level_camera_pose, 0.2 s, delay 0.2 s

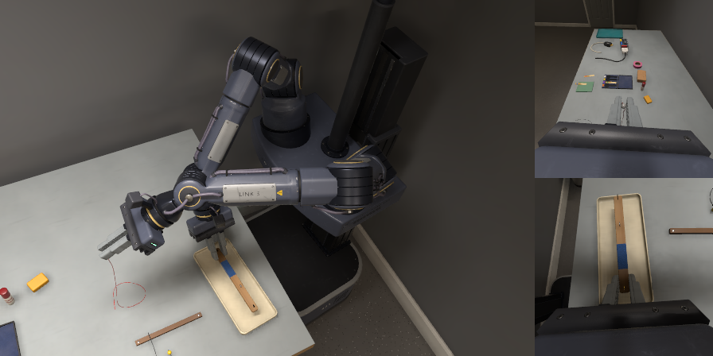R 3 1194 642, 27 87 -41, -83 0 -55, 17. L -228 950 503, -76 55 -35, -40 4 92, 9. Camera 1240, 9 80 60, 99 -11 0
R501798411527587459417500445017 L443738376424555465460504592009

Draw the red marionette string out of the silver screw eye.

R501805411527587459416500445032 L443738376424555465460504592008
